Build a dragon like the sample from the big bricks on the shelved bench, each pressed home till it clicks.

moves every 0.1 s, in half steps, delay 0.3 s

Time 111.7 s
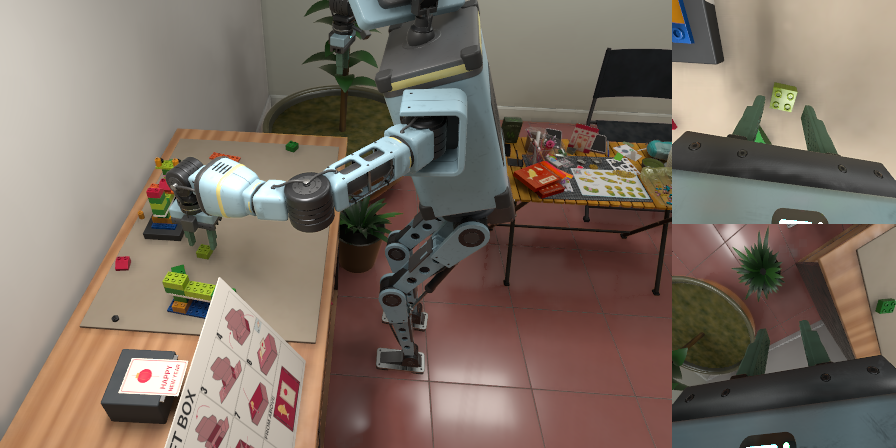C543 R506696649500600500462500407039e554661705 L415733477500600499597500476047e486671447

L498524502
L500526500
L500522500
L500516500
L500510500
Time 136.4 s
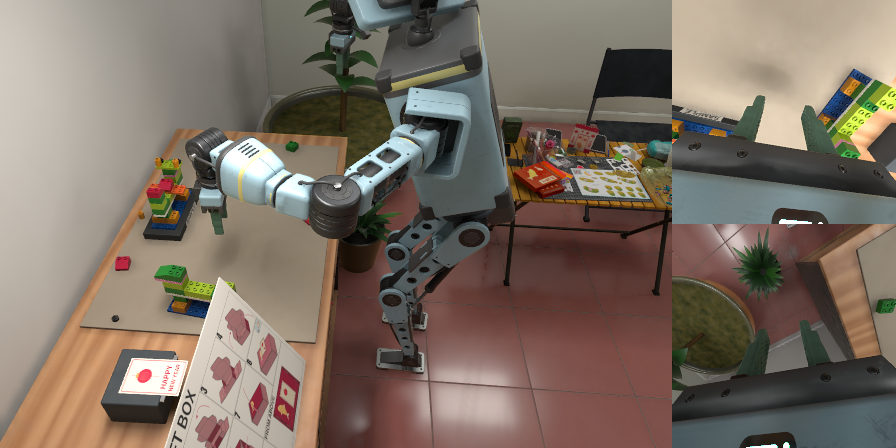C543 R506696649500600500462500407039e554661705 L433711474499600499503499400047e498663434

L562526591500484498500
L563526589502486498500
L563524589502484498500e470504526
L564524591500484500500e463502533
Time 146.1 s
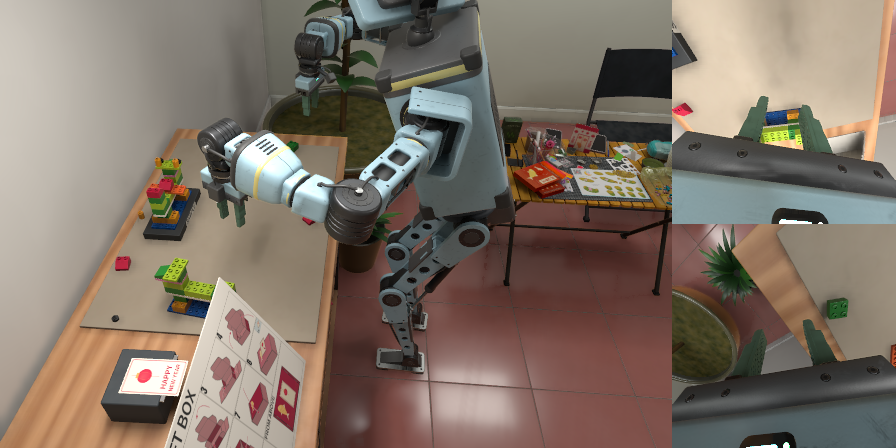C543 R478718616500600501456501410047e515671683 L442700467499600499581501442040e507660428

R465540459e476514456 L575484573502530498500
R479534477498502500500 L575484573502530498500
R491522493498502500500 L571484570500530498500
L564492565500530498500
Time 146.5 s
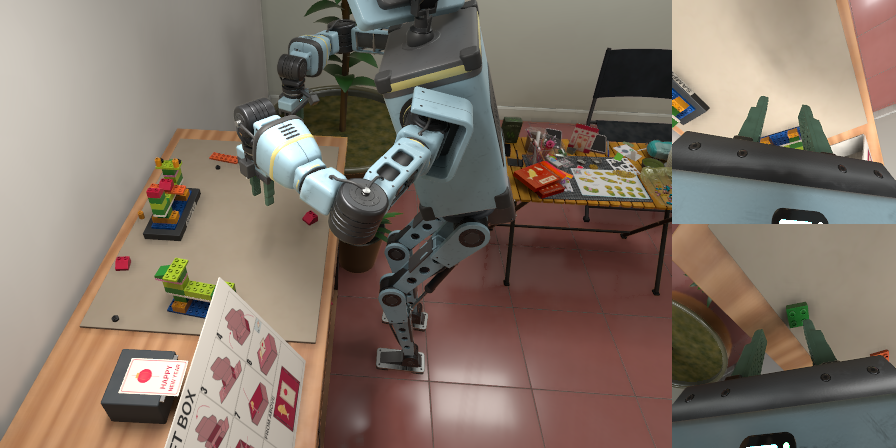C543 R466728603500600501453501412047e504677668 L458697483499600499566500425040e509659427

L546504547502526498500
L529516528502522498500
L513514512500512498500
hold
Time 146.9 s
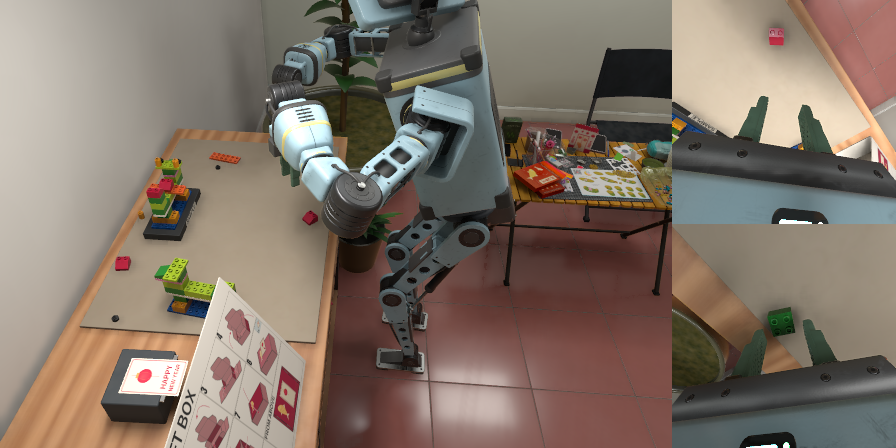C543 R463733599500600500452500412047e503679665 L473694497499600499549500413040e505657430

hold
hold
R504508501 L500500500
R506516503502502502500
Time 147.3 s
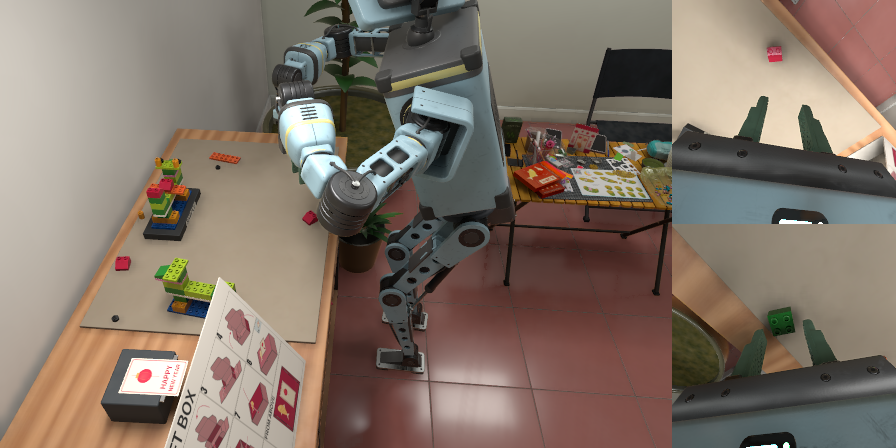C543 R463733599500600500452500412047e503679665 L477696501500600500540500408040e504657431

R504522503
R500524500
R500522498
R500518498
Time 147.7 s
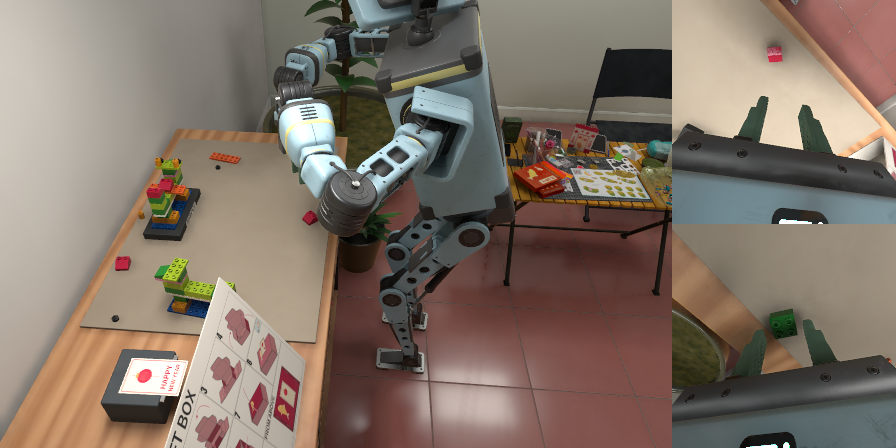C543 R464735600499600501451500413047e503680665 L477696501500600500540500408040e504657431

R500510500
hold
R500502502
R500500500500500500473
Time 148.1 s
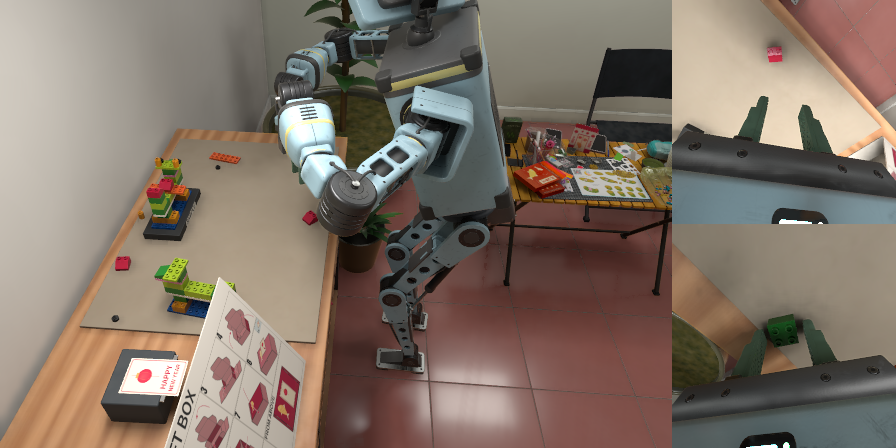C543 R464740600499600501451500413047e504682665 L477696501500600500540500408040e504657431

R500500500
hold
hold
hold
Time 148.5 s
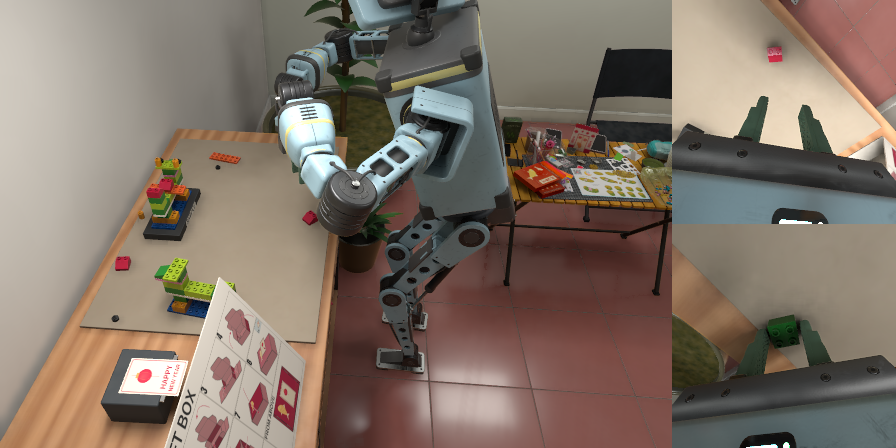C543 R464740600499600501451500413033e504682665 L477696501500600500540500408040e504657431

hold
R500480500
R500456500
R500430500
R500416500e492454503
R498406500e492446501
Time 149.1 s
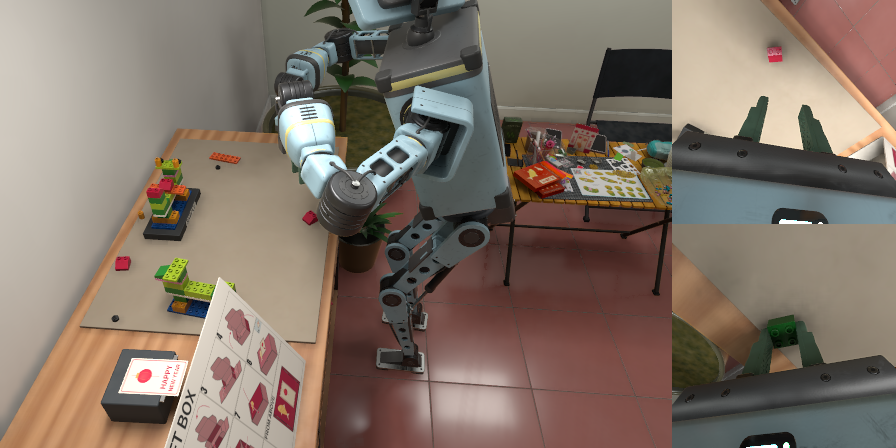C543 R464739600499600501451500413030e504682665 L477696501500600500540500408040e504657431

R500406500e494450499
R500420500e494458497
R500438500
R500466500
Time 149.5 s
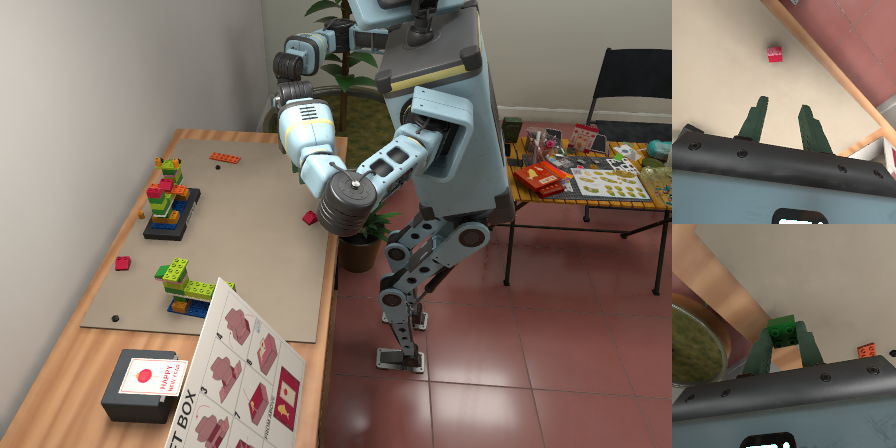C543 R464721600498600501451500413030e502673666 L477696501500600500540500408040e504657431

R500486500
hold
hold
B500501505
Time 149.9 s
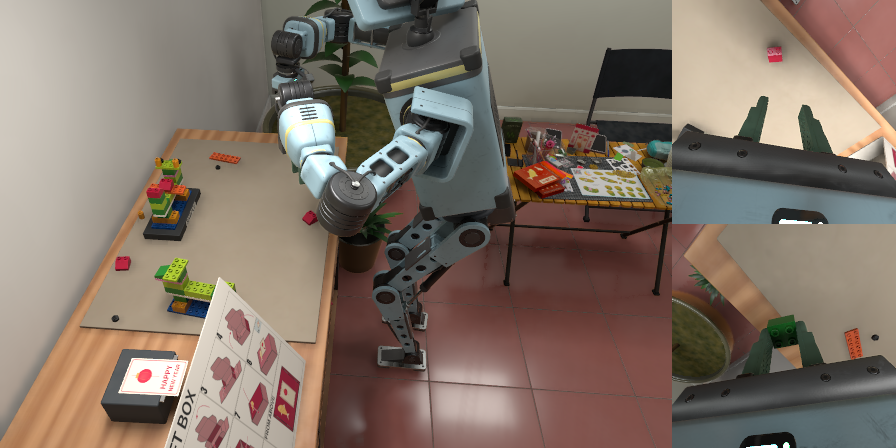C543 R464707600498600501451500413030e502666665 L477696501500600500540500408040e504657431

B500505520
B499510537
B499513548
B499513548
B499510537
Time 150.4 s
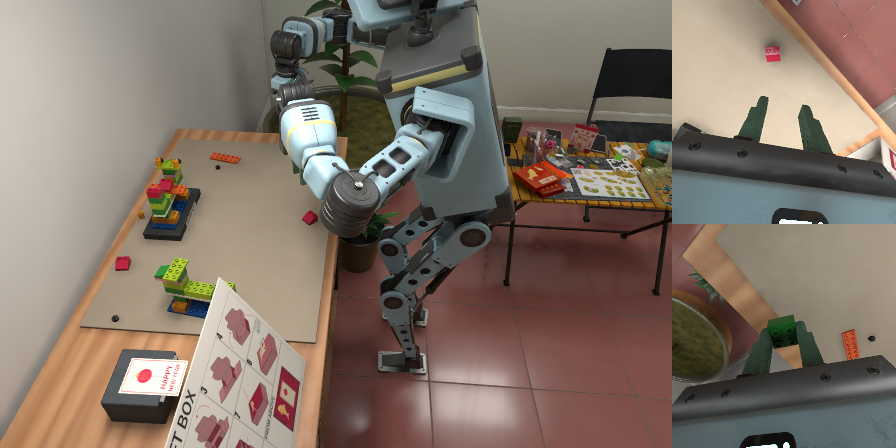C543 R462707595499600500455500411030e496666659 L479696497500600500543500410040e511657425

B499505518
B500504506
B501509507
B502517515
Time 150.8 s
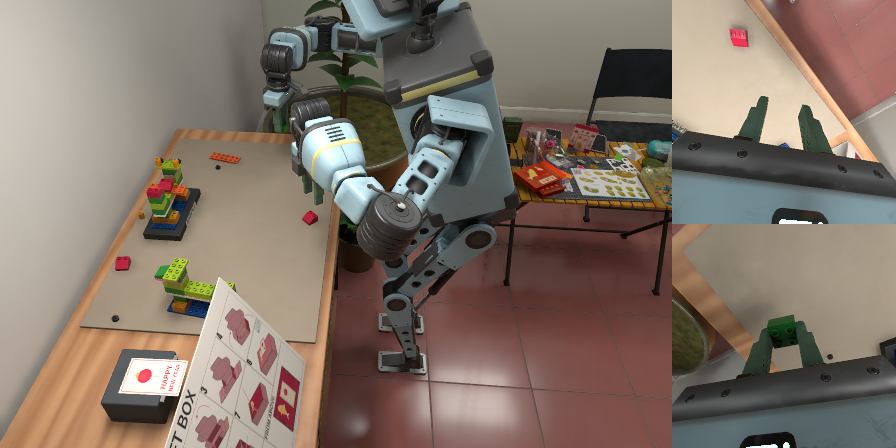C543 R458707574499600501466500406030e485666645 L487696479500600500554500416040e526657414

B502524521
B502530525
B503532528
B503532528
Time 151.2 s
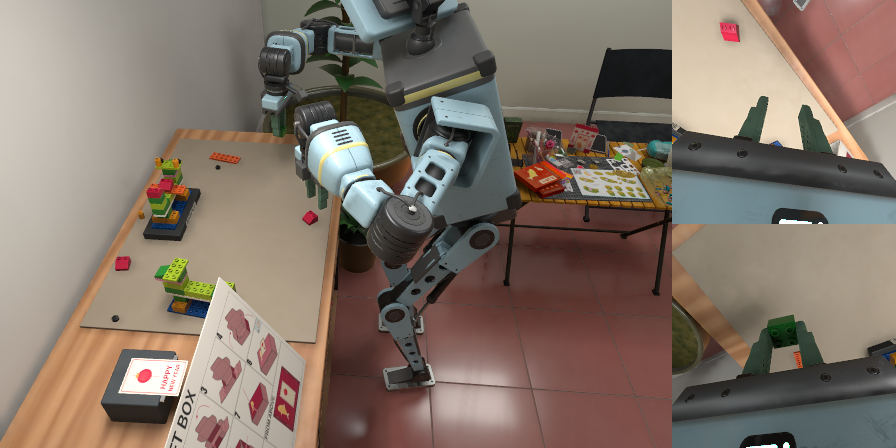C543 R457708570499600500468499405030e482666640 L488696475500600499556500417040e528657410

B503530527
B502527523
B501521518
B501513512
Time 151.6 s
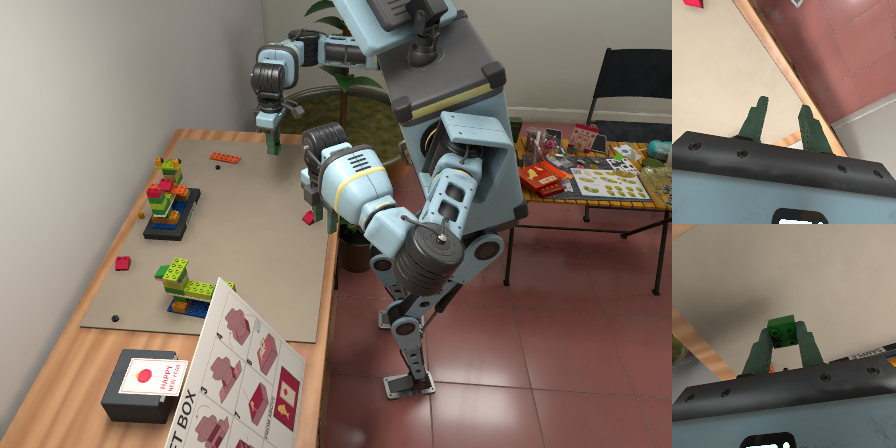C543 R455707543499600500477500403030e473666614 L494696452500600500563500423040e541657390

B501506506
B501504502
B502507504
B504513508
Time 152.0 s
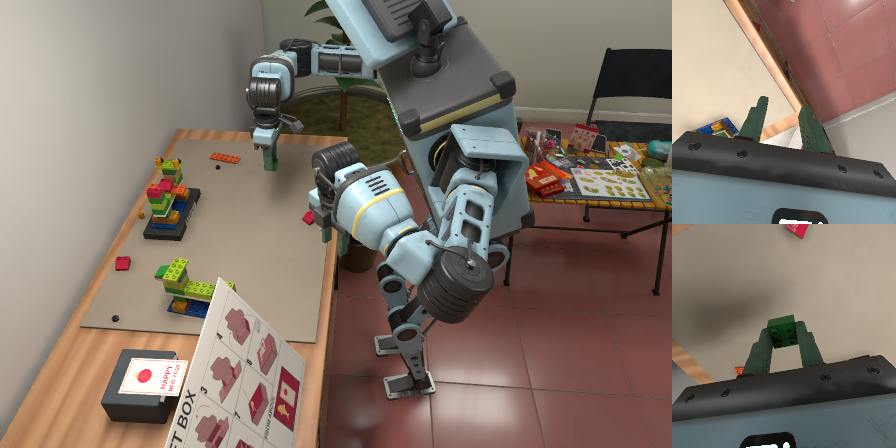C543 R455707529498600501482500402030e470666604 L499696440500600500567500426040e547657382

B506520512
B507526514
B508530517
B509533519
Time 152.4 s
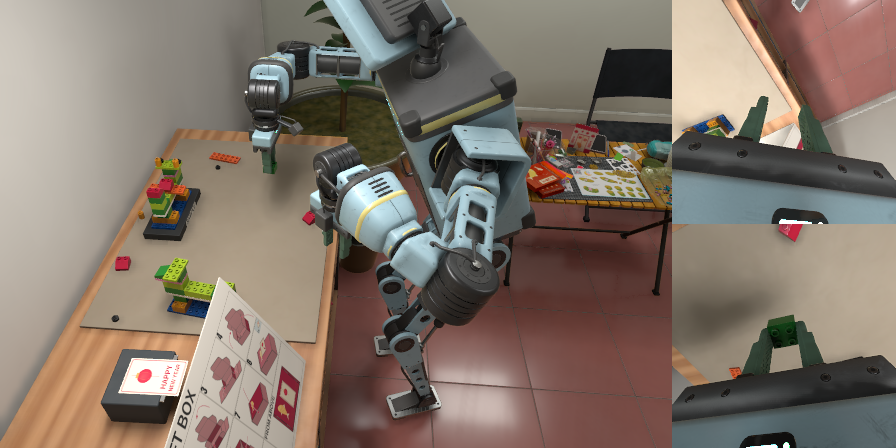C543 R454707523498600500483500401030e467666596 L500696435500600500568500427040e549657376

B509535520
B510536520
B510536520
B509534520
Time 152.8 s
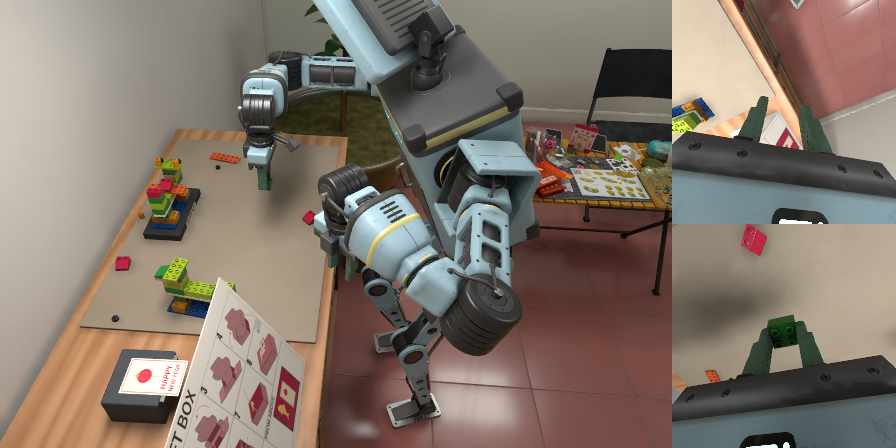C543 R453707506499600500488500401030e463666581 L502696420500600500571500430040e554657365

B508531518
B508528516
B507524514
L500500502 B505519511
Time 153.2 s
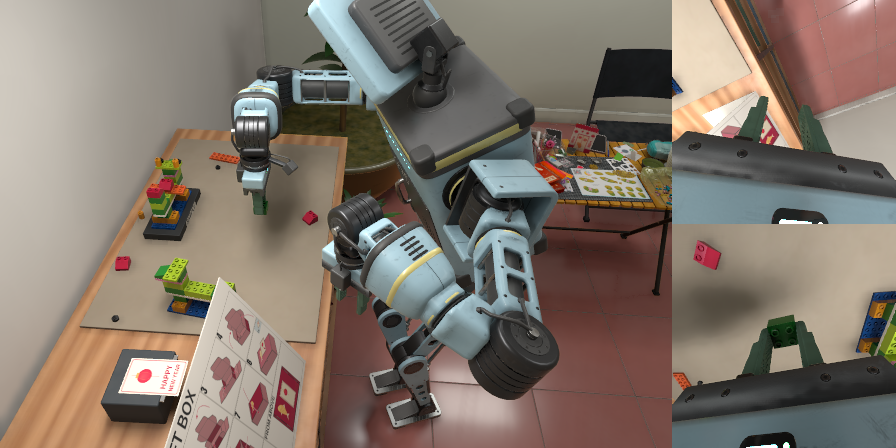C543 R453708483499600500494500400030e458666558 L507696399500600500576500434040e562657348

B503513508
B502507504
hold
hold
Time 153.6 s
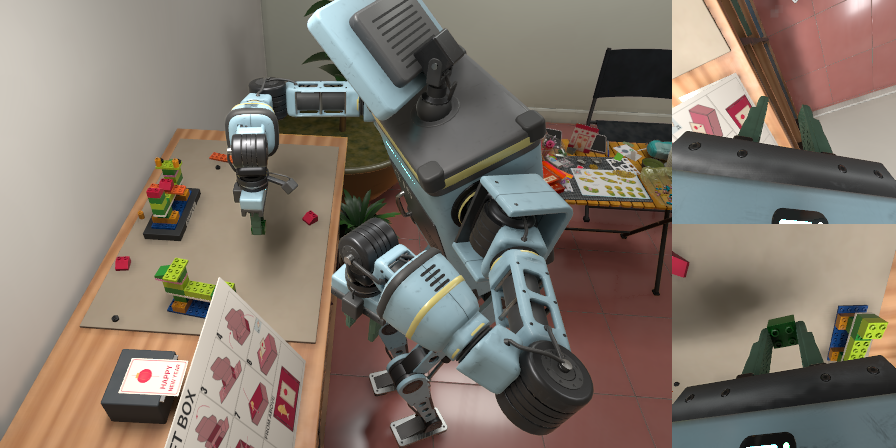C543 R453708466499600500498500400030e456666542 L511696386500600500578500438040e568657337

hold
hold
hold
hold
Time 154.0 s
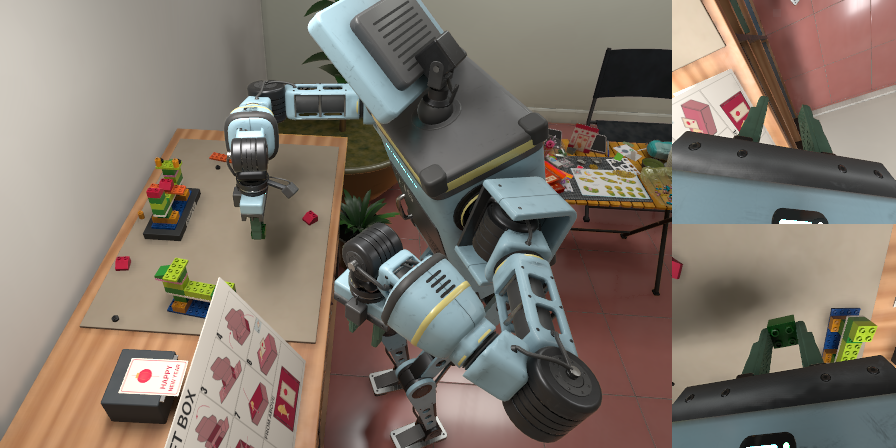C543 R453707464498600500499500400030e455666540 L512696384500600500579500438040e569657335

hold
R490502483500506500500
R479504461500510500500
R468504439500512500500
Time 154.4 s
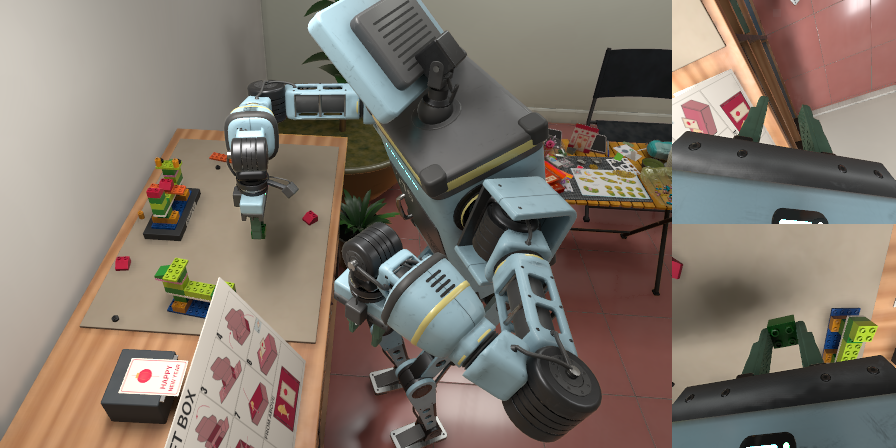C543 R454707464498600500499500400030e455666540 L512696384500600500579500438040e569657335

R458506424500512500500
R455506415500512500500
R453508415500514502500
R456508421498512502500
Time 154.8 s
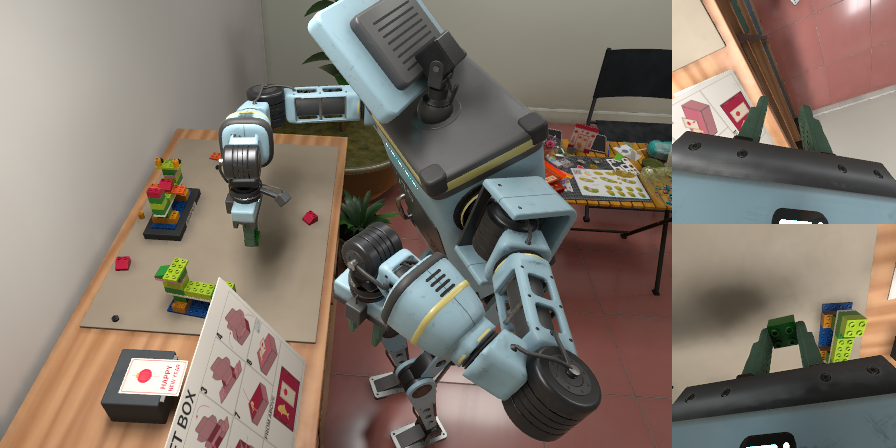C543 R448708455499600500492500400030e456666527 L512696384500600500579500438040e569657335

R463510430498512502500
R472516450500510502500
R484522472500508502500
R491516489
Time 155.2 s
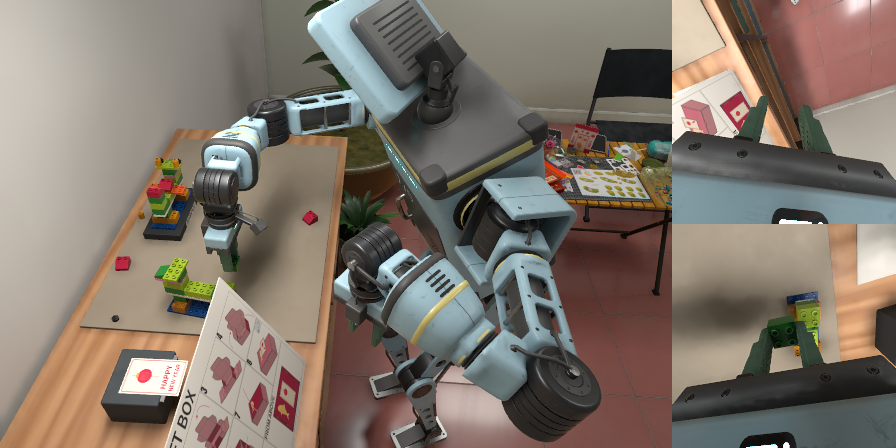C543 R440710439500600501483501401030e459665512 L512696384500600500579500438040e569657335

R498506498
hold
hold
R506506503
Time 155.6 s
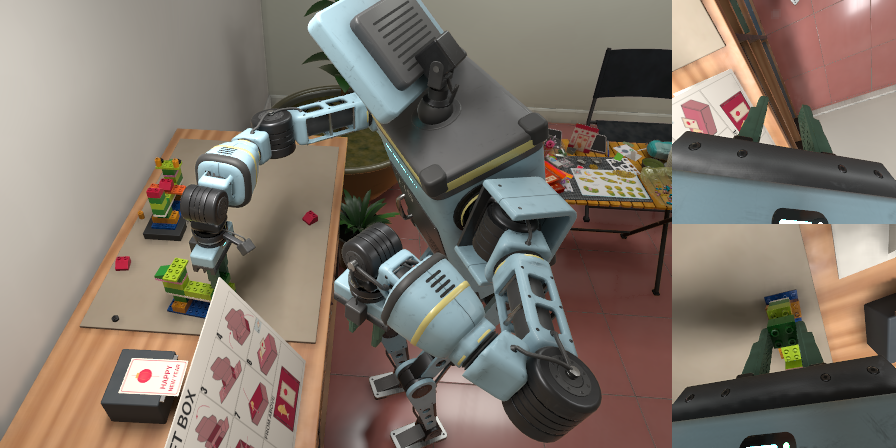C543 R436713432499600501477500403030e463666503 L512696384500600500579500438040e569657335

R512512504
R510512503
R504508501
R500508500
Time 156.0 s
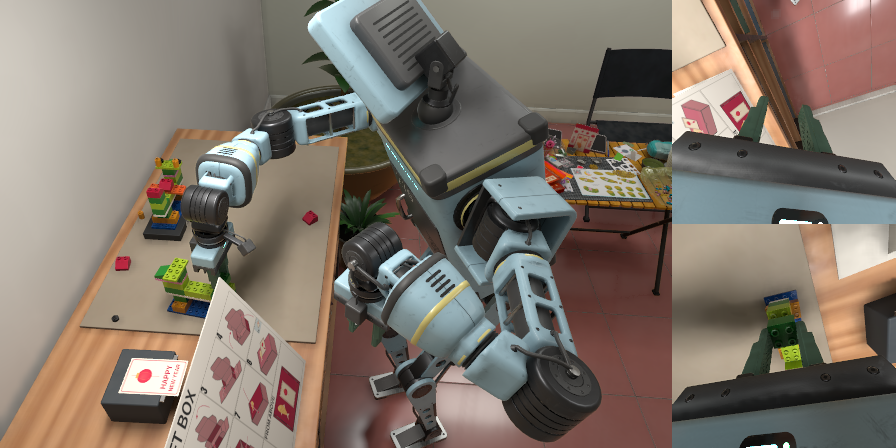C543 R436714432499600500478500403030e463666504 L512696384500600500579500438040e569657335

R500508500
R500510500e500498500
R500516500
R500524500
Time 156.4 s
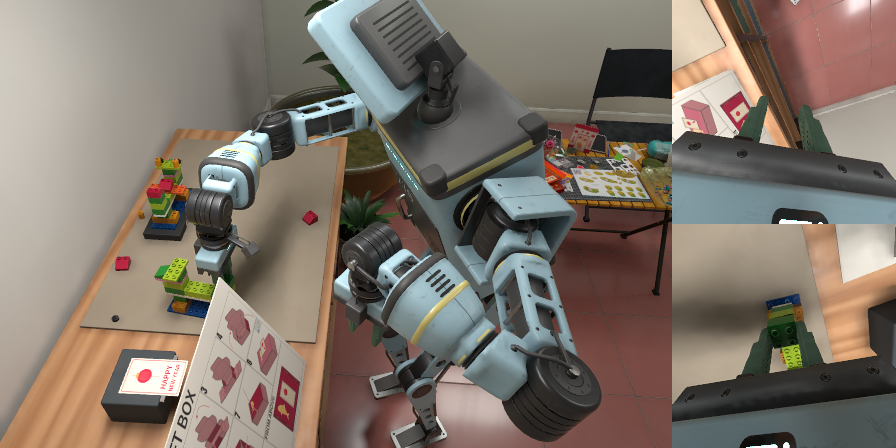C543 R437716432499600500478500403030e462668505 L512696384500600500579500438040e569657335

R500530500
hold
hold
R500512500
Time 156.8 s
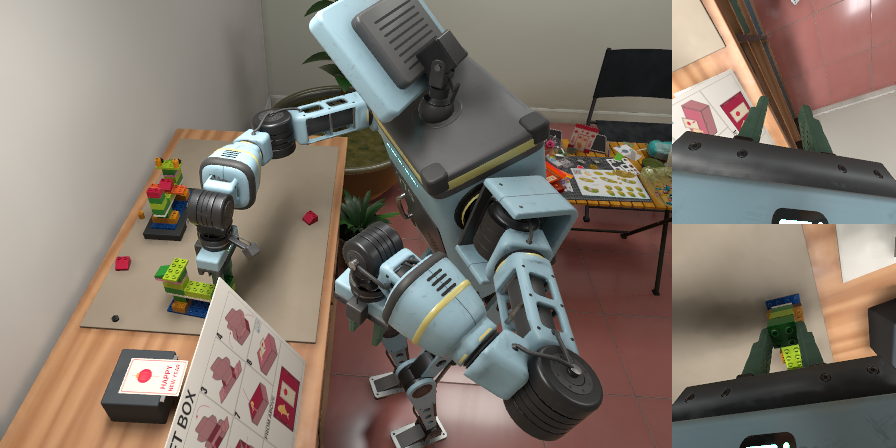C543 R437716432497600501478500403030e462667505 L513696384500600500579500438040e569657335

R500504500
R500502500
hold
hold
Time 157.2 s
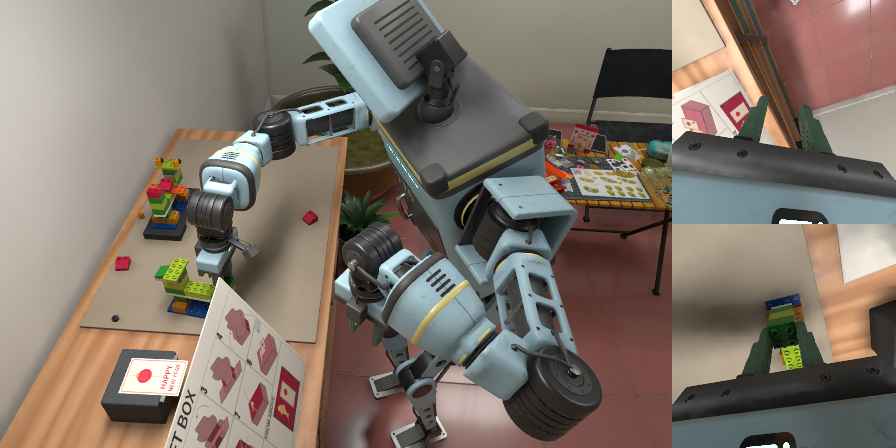C543 R437717432498600500478500403030e462668505 L512696384500600500579500438040e569657335

R500502500500500498510
R500502500500500498509
R500500500
hold
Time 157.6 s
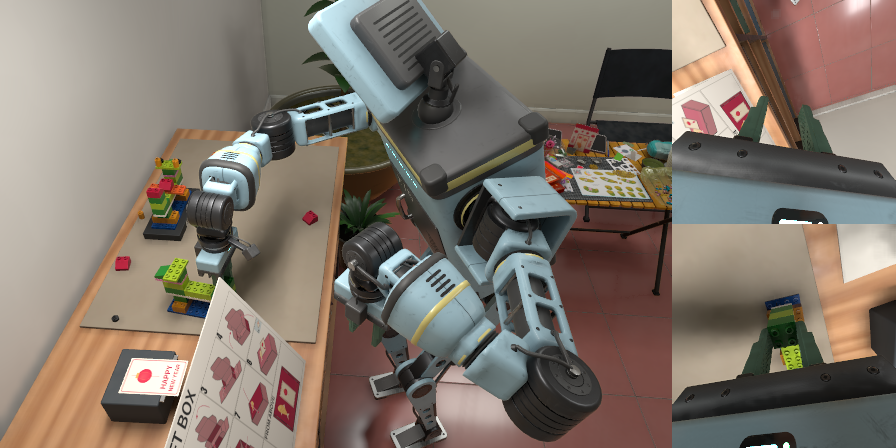C543 R437717432498600500478500403031e462668505 L512696384500600500579500438040e569657335

R500496500
R500476502
R499452508500504500540
R493442537500514500540
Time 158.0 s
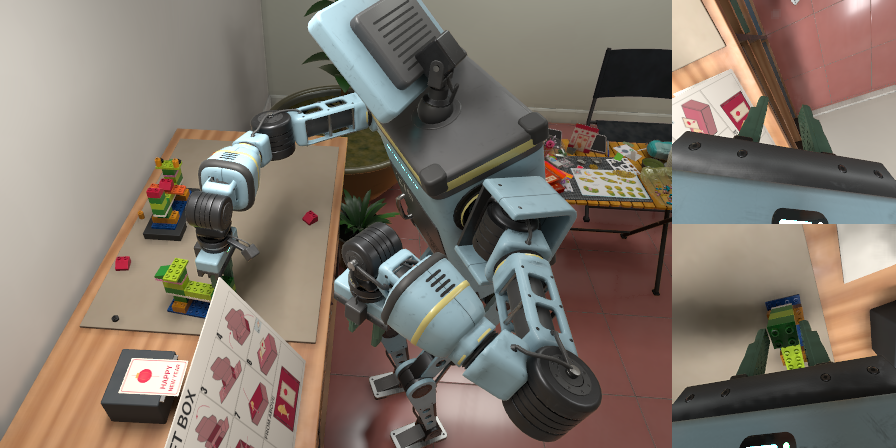C543 R437717432499600500478500403039e462668505 L512696384500600500579500438040e569657335

R486450571500526500540
R481474596500532500540e471490595
R482500606500532500540e476502604
R481516608500532500526e484514607
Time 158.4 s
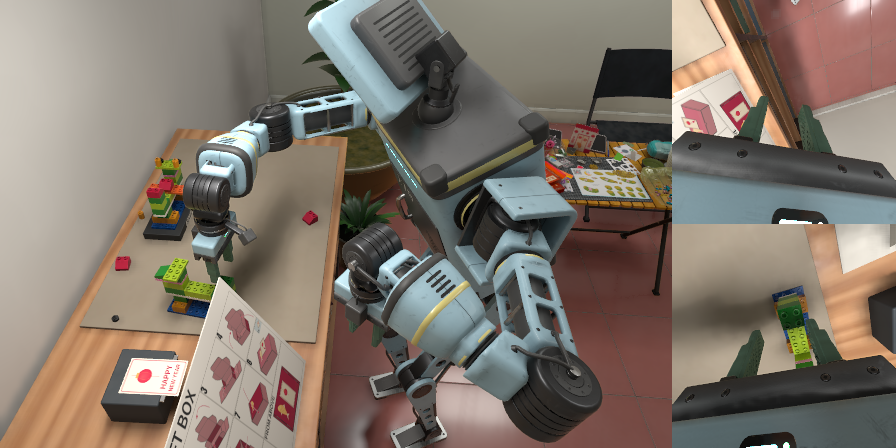C543 R436708438499600501471500404062e461664508 L512696384500600500579500438040e569657335

R481518608500532498500e492516606
R481522608500532498500e497516596
R481518608500532498500e505514600
R481520608500530498500e512512594
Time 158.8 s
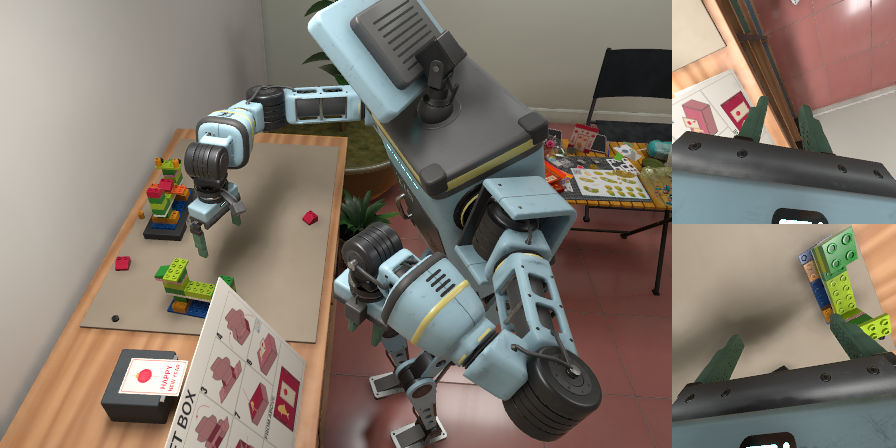C543 R432708461498600500448499414109e456664530 L512696384500600500579500438040e569657335

R481520608502532500500
R482518606502532500500
R481520608500530498500
R479518608500530500500
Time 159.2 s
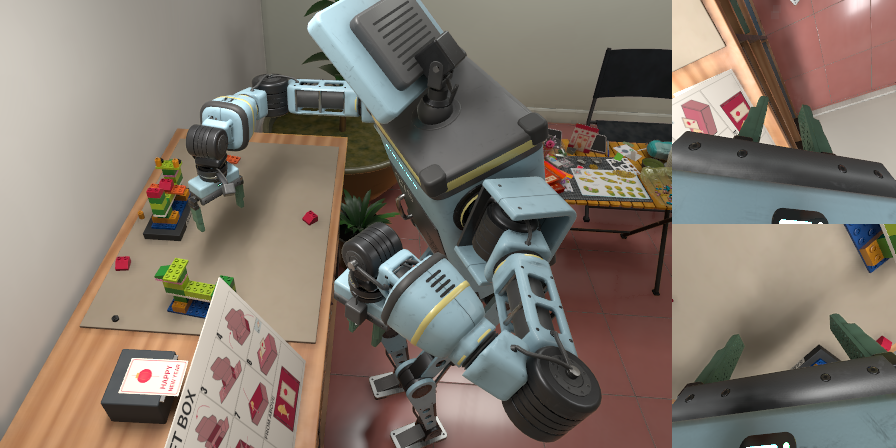C543 R428712484499600500430500429109e457668552 L512696384500600500579500438040e569657335

R479520608500532500500
R481520608500532500500e537496574
R481520608502532500500
R482518606502532500500
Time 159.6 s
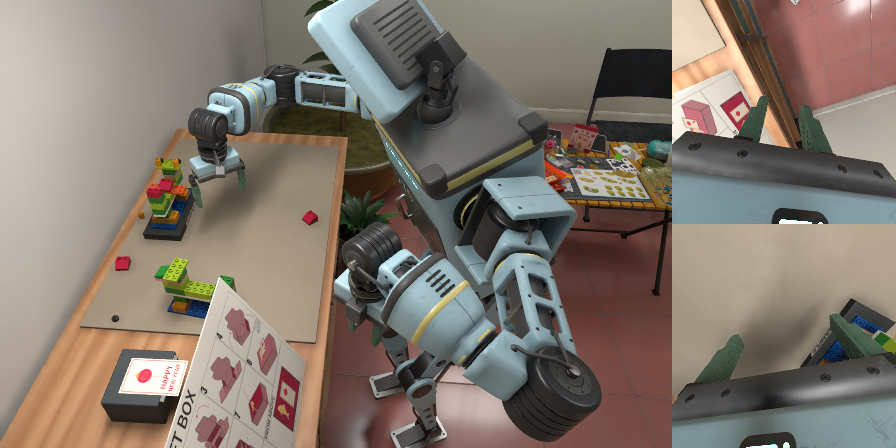C543 R424716508499600501415500448109e462670571 L512696384500600500579500438040e569657335

R481520608500532500500
R479520608500530500500
R479518608500532500500
R479518608500532500500
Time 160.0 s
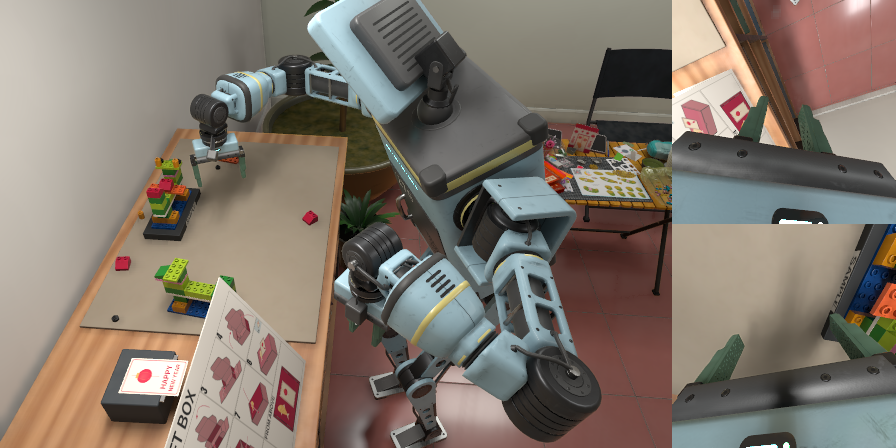C543 R420720531500600501405500470109e471670586 L512696384500600500579500438040e569658335

R481520608500532500500
R481520608500532500500e529494528
R482518606502530500500e523492521
R480518602502532500500
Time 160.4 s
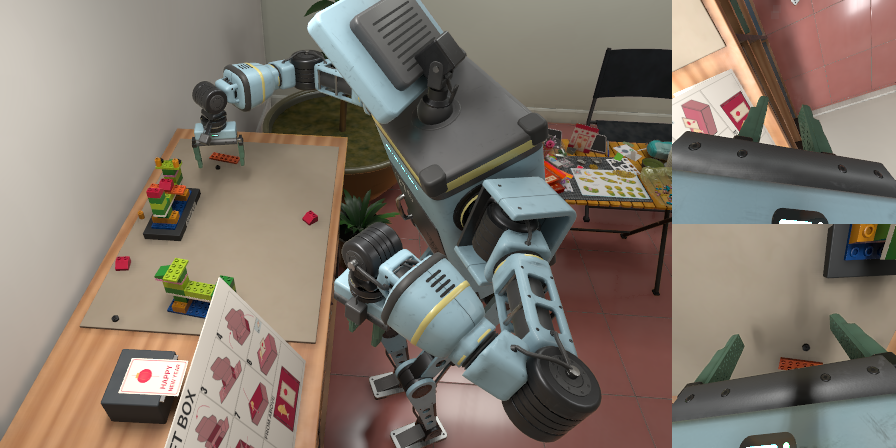C543 R416724555500600501400500493109e479671596 L512696384500600500579500438040e569658335

R483522593500532500500
R489526567500528500500
R493528537500522500500
R496520514
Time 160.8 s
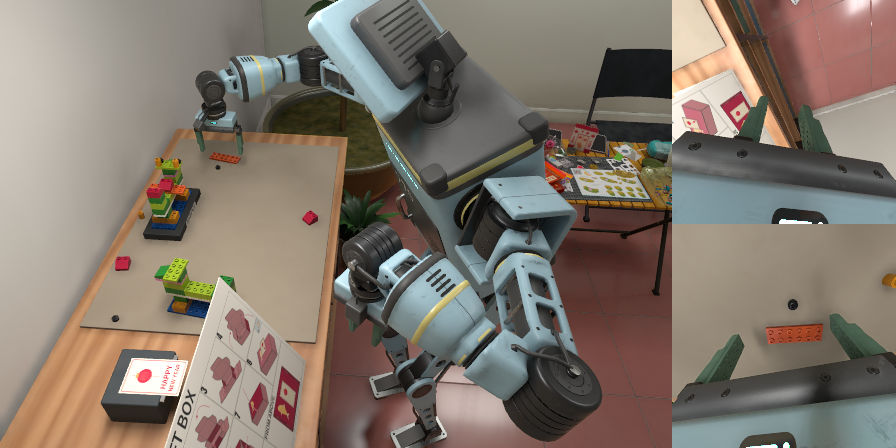C543 R412728578501600501401501517109e484670601 L512696384500600500579500438040e569657335

hold
R500500500502500502500
hold
hold
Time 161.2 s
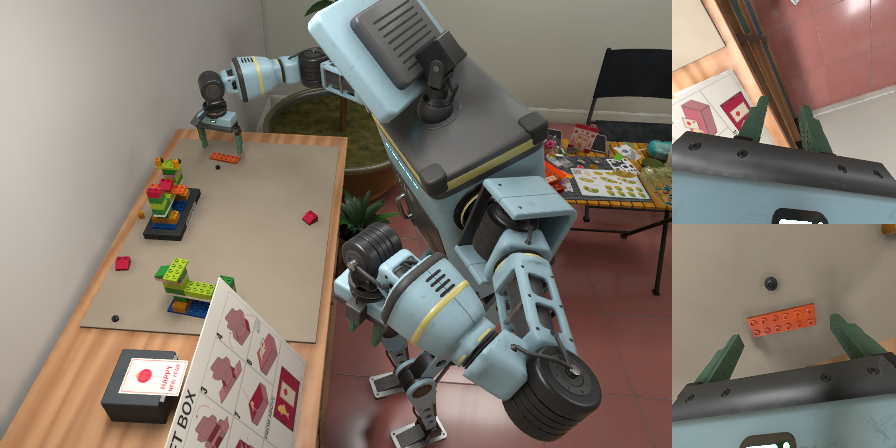C543 R410733585501600500404501530109e485672601 L512696384500600500579500438040e569657335

R504508501
R506518499
R504528501
R502534500
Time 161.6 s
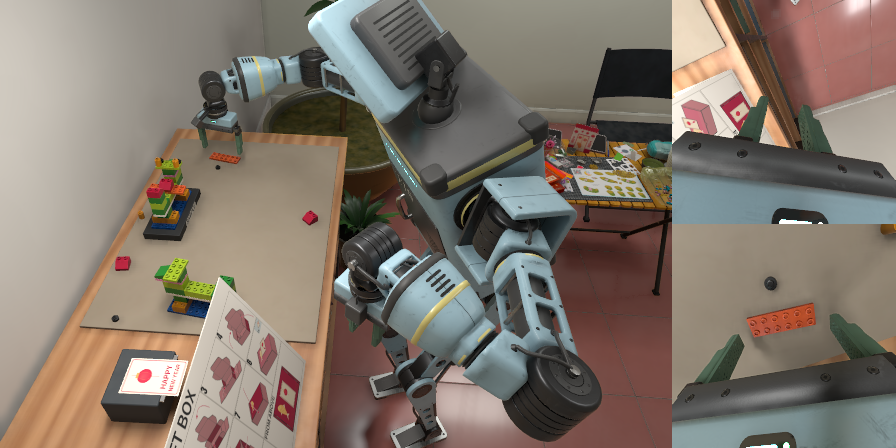C543 R411733585500600501405500530109e485671601 L512696384500600500579500438040e569657335

R500530500
R500520500
R500510500
hold
